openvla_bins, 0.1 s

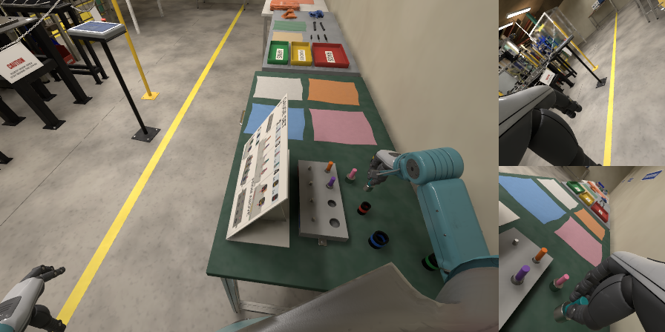R 366 37 631, 2 61 79, 23 -77 59, 5, tips 16 35 124, 22 54 125, 3 57 125. L -416 289 465, -9 51 86, 43 79 -43, 96, tips 15 12 123, 21 -106 124, 4 -106 125. Base. Head -20 49. Camera 1492, 0 -66 -75

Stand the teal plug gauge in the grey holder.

118 131 129 128 127 127 0 128 128 128 128 128 128 128 128 128 128 128 128 128 128 128 255 128 128 128 128 128 128 128 128 128 128 128 128 128 128
